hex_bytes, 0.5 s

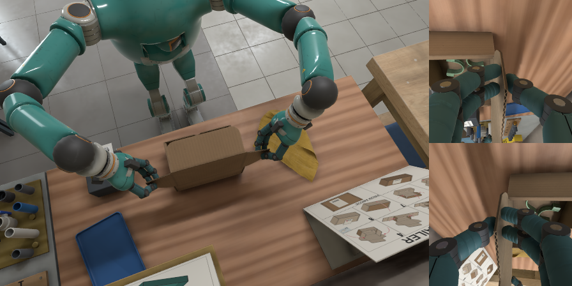R -160 684 150, 45 89 -4, -21 15 96, 1, tips 0 -10 146, 12 8 147, -12 8 147. L 146 686 238, -36 90 -25, 31 -14 -94, 1, tips 0 11 146, 12 -7 147, -12 -7 147. Base. Camera 1646, 1 93 36, 100 -1 0

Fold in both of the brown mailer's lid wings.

7D980082B8AF81BAF0FEC8008D87928007627B380075C7B87D87FA82773B8164EDFF980071677F80088B7BB8008AC7B1800800800
